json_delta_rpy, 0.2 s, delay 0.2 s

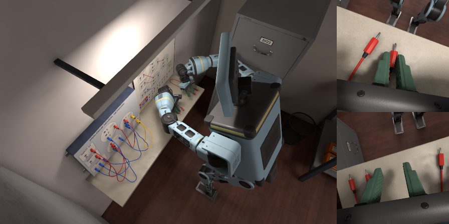R 467 -184 84, -48 2 -88, 2 100 1, 34. L 472 -37 16, -54 -10 -84, -19 98 1, 11. Base. Camera 33 705 1346, 31 -44 -84, -81 -59 1

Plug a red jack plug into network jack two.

{"right": {"position": {"x": -1.4, "y": 17.0, "z": -4.3}}, "left": {"position": {"x": -0.7, "y": 17.0, "z": 14.8}, "rotation": {"roll": 0.1, "pitch": -0.7, "yaw": -3.8}, "grip": 0.00}}
